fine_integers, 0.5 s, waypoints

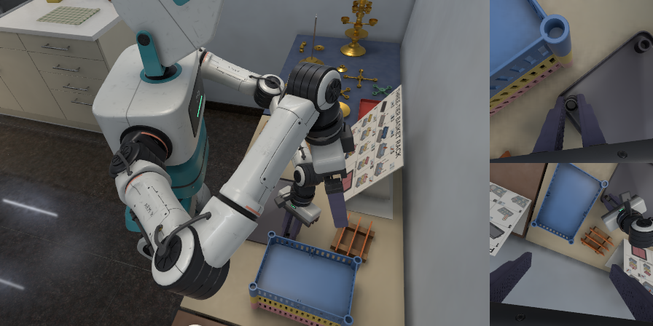R 456 -290 452, 26 1 -97, 0 100 1, 128. L 389 -156 46, -18 -17 -97, -69 72 0, 20. Base. Camera 316 -692 969, -6 68 -73, 100 3 -5
45576,-29003,45161,-11,28781,140,12800,38913,-15585,4592,10857,-26952,1377,1952,0,0,0

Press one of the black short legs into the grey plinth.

45578,-28993,45164,-13,28781,140,12800,38880,-15458,2327,10706,-27020,1390,0,-3,0,0
